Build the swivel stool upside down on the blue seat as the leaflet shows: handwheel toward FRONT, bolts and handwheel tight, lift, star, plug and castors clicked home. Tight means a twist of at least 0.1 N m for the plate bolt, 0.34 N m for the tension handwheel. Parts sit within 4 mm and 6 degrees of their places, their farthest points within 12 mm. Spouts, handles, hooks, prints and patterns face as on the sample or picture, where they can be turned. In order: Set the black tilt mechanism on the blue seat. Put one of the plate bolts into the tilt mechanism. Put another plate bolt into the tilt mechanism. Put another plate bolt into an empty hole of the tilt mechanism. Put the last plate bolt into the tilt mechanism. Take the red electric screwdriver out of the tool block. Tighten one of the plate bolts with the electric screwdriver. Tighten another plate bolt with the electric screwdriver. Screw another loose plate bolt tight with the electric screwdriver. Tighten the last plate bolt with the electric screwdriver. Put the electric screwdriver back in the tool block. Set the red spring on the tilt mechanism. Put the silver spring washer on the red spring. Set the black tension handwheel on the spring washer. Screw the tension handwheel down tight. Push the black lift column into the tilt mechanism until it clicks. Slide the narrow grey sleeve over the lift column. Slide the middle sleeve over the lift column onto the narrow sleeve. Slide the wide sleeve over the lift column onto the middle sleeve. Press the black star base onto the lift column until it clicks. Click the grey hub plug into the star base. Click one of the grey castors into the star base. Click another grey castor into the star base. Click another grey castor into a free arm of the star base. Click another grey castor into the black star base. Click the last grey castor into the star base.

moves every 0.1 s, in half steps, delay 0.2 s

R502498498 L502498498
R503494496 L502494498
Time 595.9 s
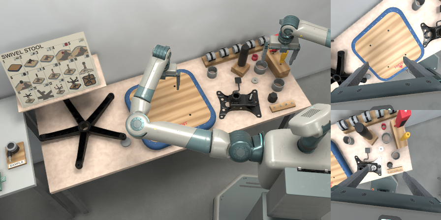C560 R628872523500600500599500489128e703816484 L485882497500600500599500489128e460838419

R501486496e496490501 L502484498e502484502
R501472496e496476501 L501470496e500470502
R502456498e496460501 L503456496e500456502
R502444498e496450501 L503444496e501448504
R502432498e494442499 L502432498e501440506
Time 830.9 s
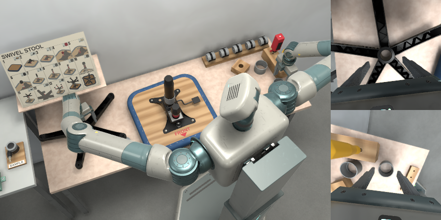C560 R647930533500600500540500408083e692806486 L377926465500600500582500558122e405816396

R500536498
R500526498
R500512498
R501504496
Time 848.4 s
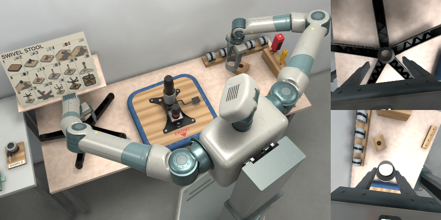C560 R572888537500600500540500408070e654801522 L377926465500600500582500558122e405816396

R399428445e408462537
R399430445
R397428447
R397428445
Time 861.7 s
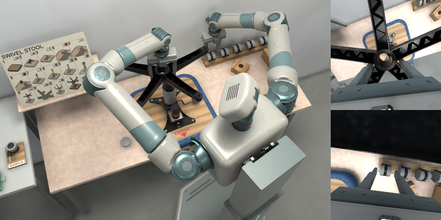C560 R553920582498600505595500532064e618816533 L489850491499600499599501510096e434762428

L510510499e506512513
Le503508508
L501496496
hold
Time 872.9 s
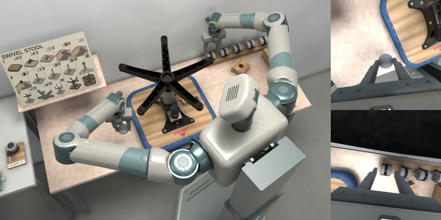C560 R553920581498600505595500532064e618816533 L433901451500600500600500507054e400799380

L524364516
L531364521e514430516
L539366526e520428529
L546370531e523428536
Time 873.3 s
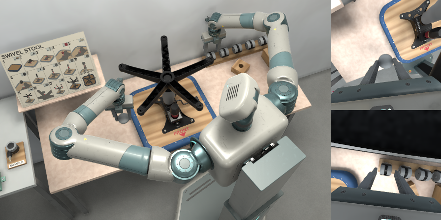C560 R553920581498600505595500532064e617816533 L437877454500600500600500507054e401787380

L549372535e526430540
L557382541500500500500e531434551
L564396546e537440562
L579422556e543450579
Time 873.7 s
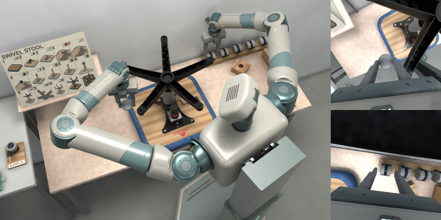C560 R553920581498600505595500532064e618816533 L445855461500600500600500507054e405774386

L591448566e551462596
L602472575e559474610
L610490581e564486616
L612504581e570496617
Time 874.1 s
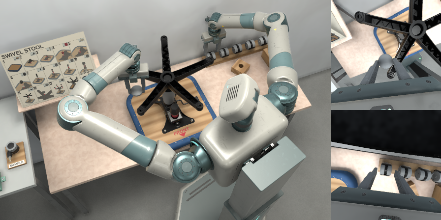C560 R553920581498600505595500532064e618816533 L460844472499600500600501507054e413766401

L612514581e574502614
L606522576
L599526571
L581526556
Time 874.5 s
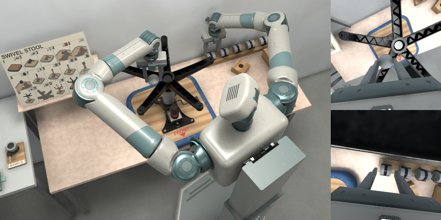C560 R553920582498600505595500532064e618816533 L479846487499600499600501507054e426765421

L561526541
L535520523
L515512510
L504506501
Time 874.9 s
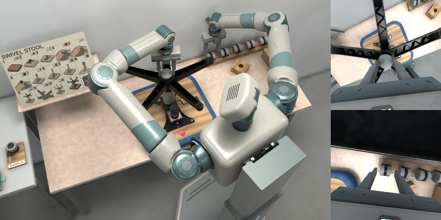C560 R553920582498600505595500532064e618816533 L491851495500600500600500507054e435768432

hold
hold
hold
hold
hold
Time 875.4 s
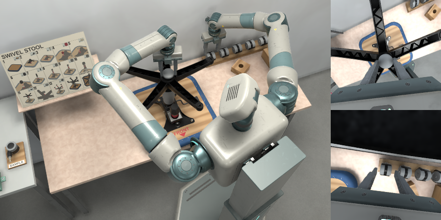C560 R553920582498600505595500532064e618816533 L492852496500600500600500507054e435769433

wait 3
L497498495
L495500495
L493504493
L493510493
L493518493
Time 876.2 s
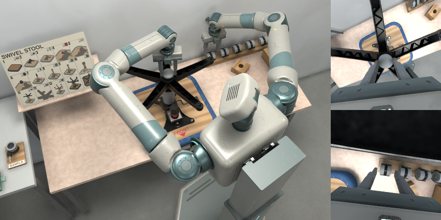C560 R553920582498600505595500532064e618816533 L491852496500600500600500507054e435769433

L497528495e499514506
L499534496
L501536496
L499534496
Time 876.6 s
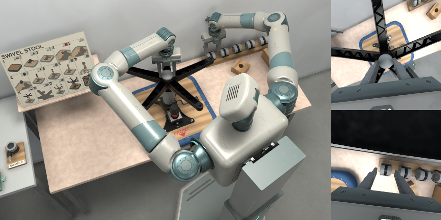C560 R553920582498600505595500532064e618816533 L490856495500600500600500507054e434771433

L499540496
L499540496
L499540496
hold
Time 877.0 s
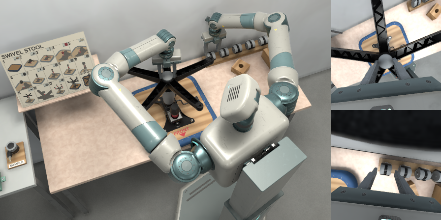C560 R553920581498600506595500532064e617816533 L490856495500600501600500507054e434771433

hold
L499528496
L499518496
L499506496
L499496496
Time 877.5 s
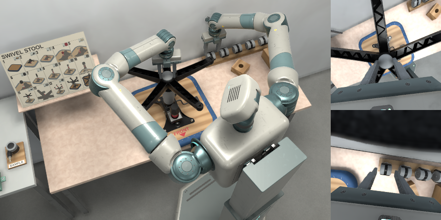C560 R553920581498600505595500532064e617816533 L490856495500600501600500507054e434772433

L499494496
hold
hold
hold
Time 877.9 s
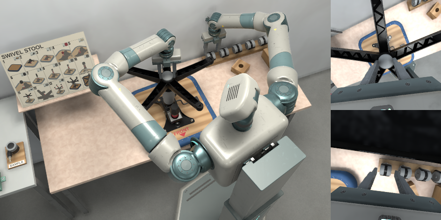C560 R553920582498600505595500532064e618816533 L490856495500600500600500507054e434771433

hold
R498504498 L499496496500500500521
R498512498502500498500
R498534500
R498554502 L500496498
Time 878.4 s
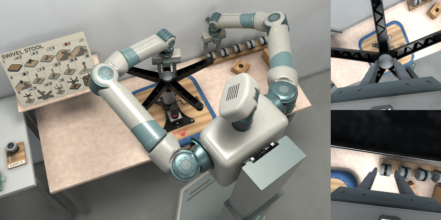C560 R553920582498600505595500532064e617816533 L490856495500600500600500507075e434771433

R498566502 L500490498
R498566502 L499484496
R498548500 L492478489
R500528500 L479474481
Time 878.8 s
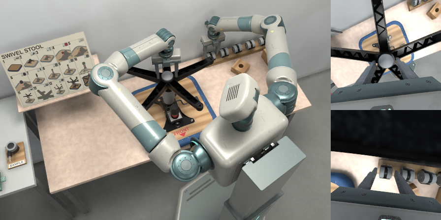C560 R552930582499600506595500532064e613823532 L490855495500600500600500507075e434771433

R498510498 L455472465e469484461
R498502498502500500460 L431472448
R499498496502500500460 L409476432
R501496496500500500460 L398482423
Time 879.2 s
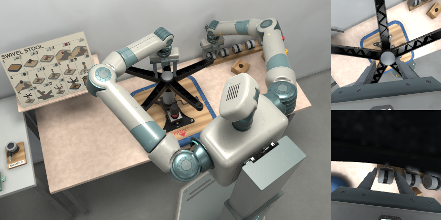C560 R553935583498600506595500532064e612825532 L485851492500600500600500507075e429768426

R501496496500500500490 L390486419e430502399
R500496498500500500490 L391488417
R500496498500500500490 L391490417
L391494417
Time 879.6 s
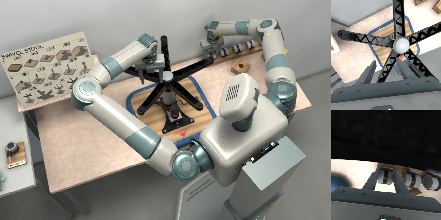C560 R552935583498600506595500532048e612825532 L468848479500600500600500507075e416767408

L389496417e449518390
L389498417e456518388
L389498417e461520389
L389500417e467526392
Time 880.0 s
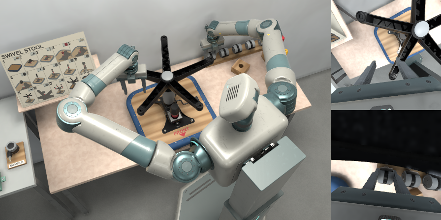C560 R552935583498600506595500532048e612825532 L446847464500600500600500507075e407770388

L389498417e473528393
L389498417e479528394
L389498417500500502500e485528397
L390498419e489530406
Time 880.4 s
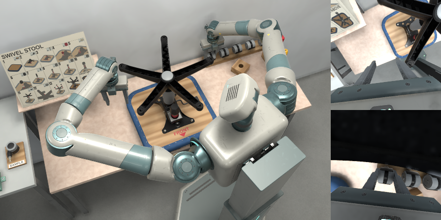C560 R552935583498600506595499532048e612825532 L429847451501600500600499507075e401775367

L398498423e494528416
L407498430e498522429
L427498445e499518449
L449498462
